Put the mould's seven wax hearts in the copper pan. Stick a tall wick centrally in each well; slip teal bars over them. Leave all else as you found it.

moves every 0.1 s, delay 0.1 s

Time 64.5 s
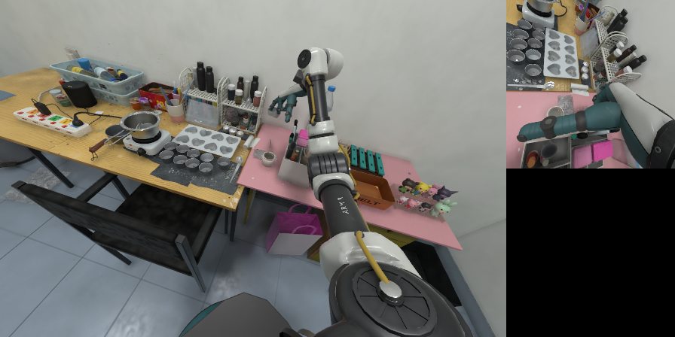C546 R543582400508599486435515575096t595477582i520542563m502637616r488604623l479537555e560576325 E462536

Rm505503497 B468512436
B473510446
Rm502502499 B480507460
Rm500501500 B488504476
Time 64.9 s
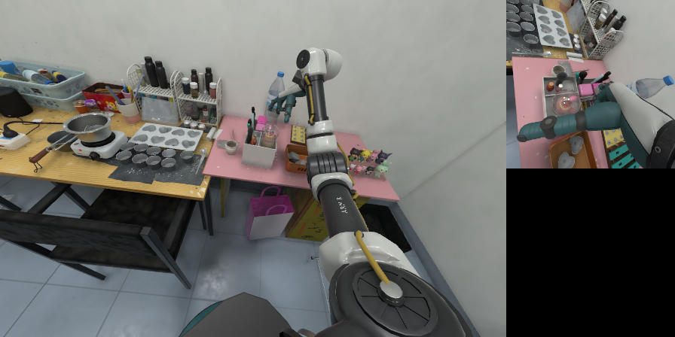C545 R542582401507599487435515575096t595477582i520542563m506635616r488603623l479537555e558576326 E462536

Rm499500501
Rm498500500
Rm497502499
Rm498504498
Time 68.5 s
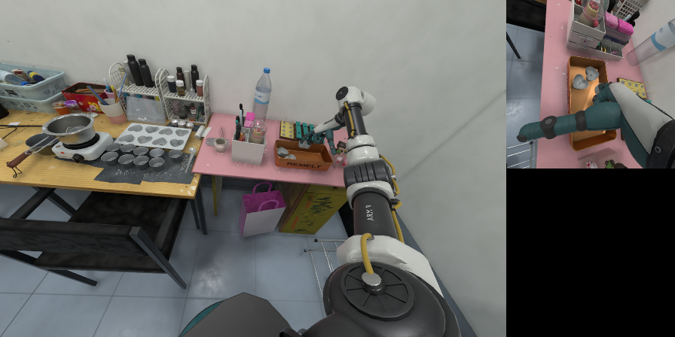C545 R589609393519596479421527554096t595477582i520542563m506636617r488603622l479537555e582573316 E462536

Rm499505496
Rm498503497
Rm499502498
Rm500503498
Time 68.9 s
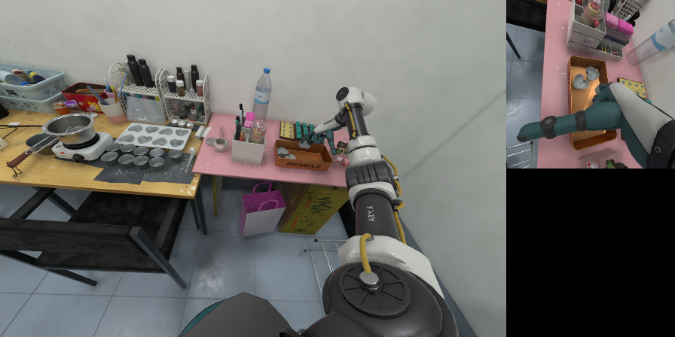C545 R589609393519596479421527554096t595477582i520542563m503636616r488603622l479537555e583573316 E462536

R499498497m502503497
R499500497m504504497
R499508497499500500500m505504497
R499518498m505502499
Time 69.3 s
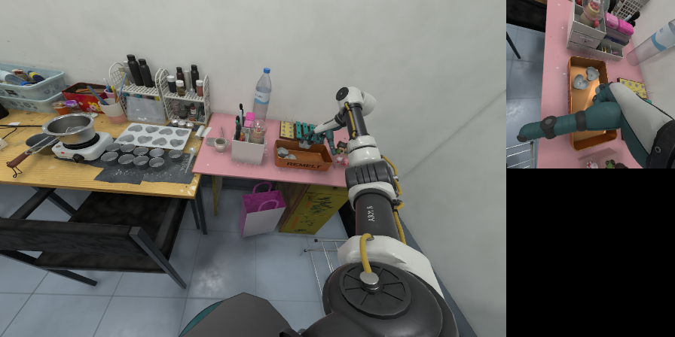C545 R589609393519596479421527554096t595477582i520542563m503635616r488602622l479537555e583573316 E462536

R499525498m504501500
R499527497m502500500
R500525496m499501500
R500521497m497503499
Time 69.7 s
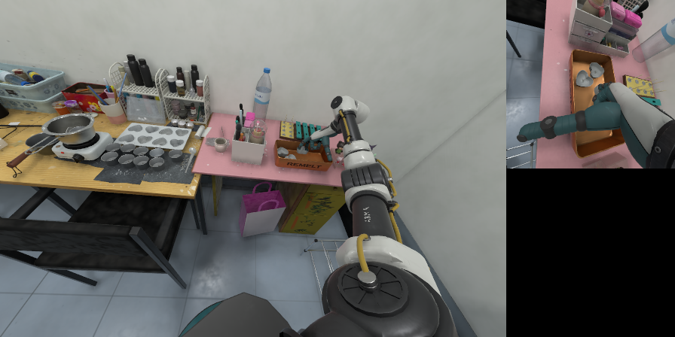C546 R588619393519596478421528554096t595477582i520542563m506634617r488602622l479537555e582576315 E462536

R499515497m495504498
R499509497m496506496
Rm499505496
Rm502505496
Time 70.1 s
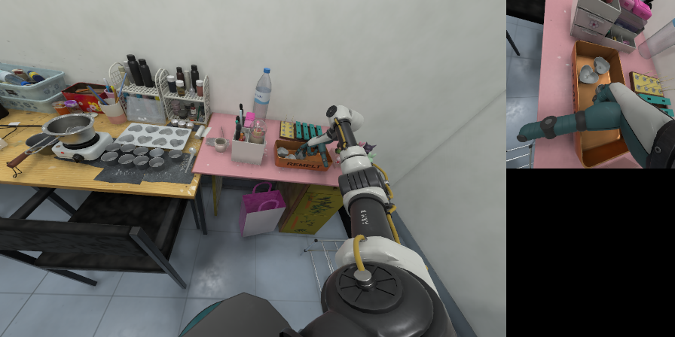C545 R588626393519596478420528554096t595477582i520542563m501635617r488602623l479537555e582578315 E462536

Rm505505496
hold
Rm505505497
Rr500501500
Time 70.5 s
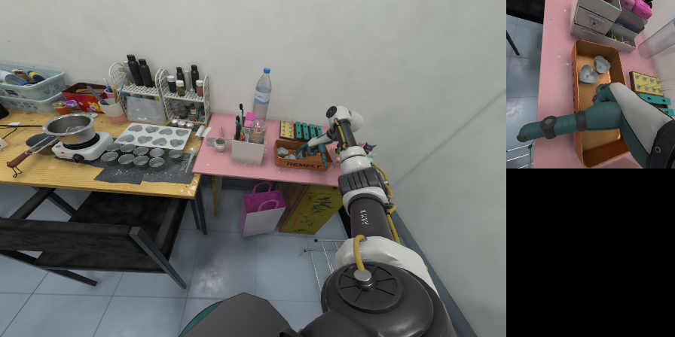C545 R589626393519596479421528554096t595477582i520542563m503635616r488603622l479537555e582578315 E462536

Rm503505497r499507498
Rm501504497
Rm498502498r497506498
Rm495500499r497506498
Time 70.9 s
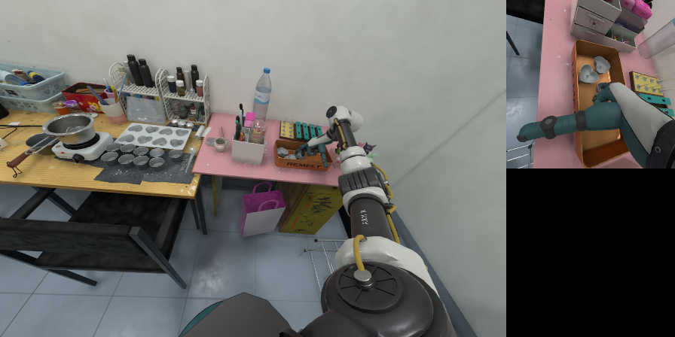C545 R589626393519596479421528554096t595477582i520542563m505639614r488609621l479537555e582578315 E462536

R499498497m495497501r499504499
Rm500497502r501503499
Rm503498502
hold
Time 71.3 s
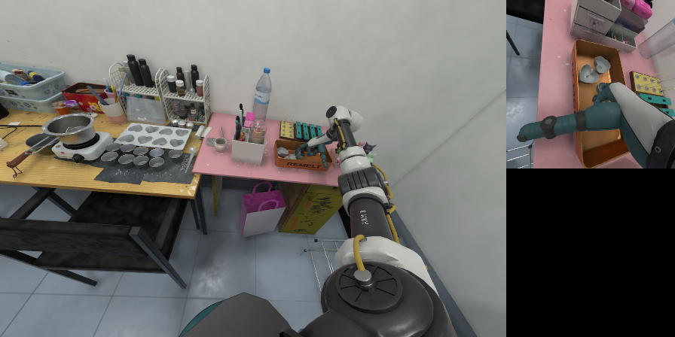C545 R589627393519596478421528554096t595477582i520542563m501637614r486614619l479537555e582578315 E462536

hold
R501497496
R502496496
R502491496
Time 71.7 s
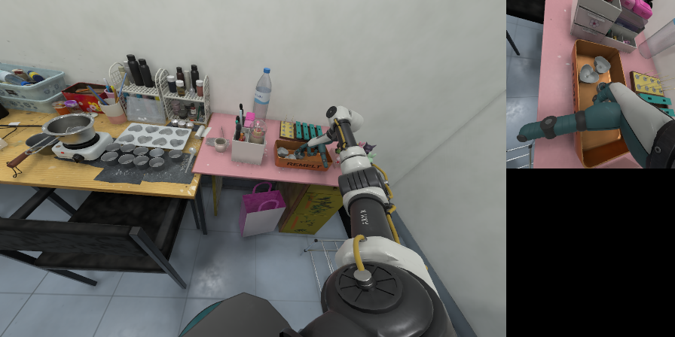C545 R589626393519596478421528554096t595477582i520542563m504636616r487615619l479537555e582578315 E462536

R500486496
R497481497
R492480499
R482475502501502500500
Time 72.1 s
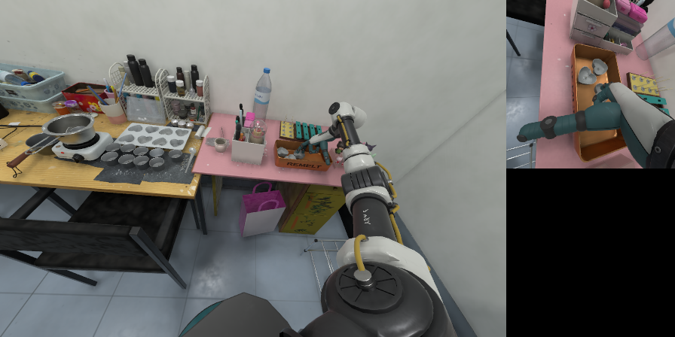C545 R589621393519596478421528554096t595477582i520542563m504636616r487615619l479537555e583577315 E462536

R471471504501503501500
R463468506501504501500
R459466508502504502500
R457467508502504502500
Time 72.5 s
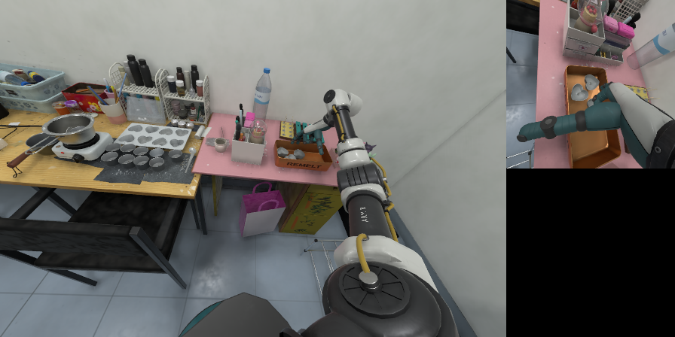C545 R577610396517596479423526558096t595477582i520542563m504636616r487615619l479537555e580576317 E462536

R457467508501504502500
R456467508501505502500
R456466508502505502500
R457467506502504502500
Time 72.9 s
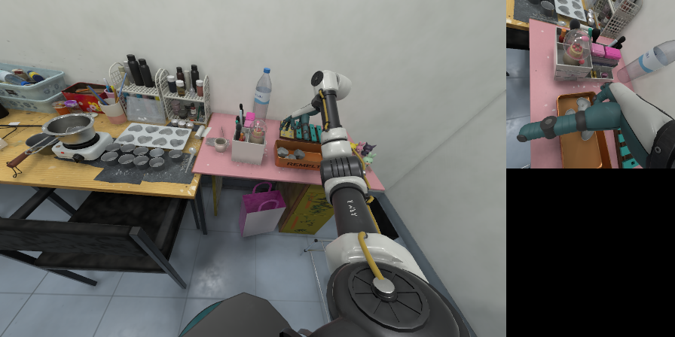C546 R559598400513597480426523563096t595477582i520542563m504636616r487615619l479537555e568576322 E462536

R459468505501504502500
R467473504501503501500
R476479502501502500500
R488488500
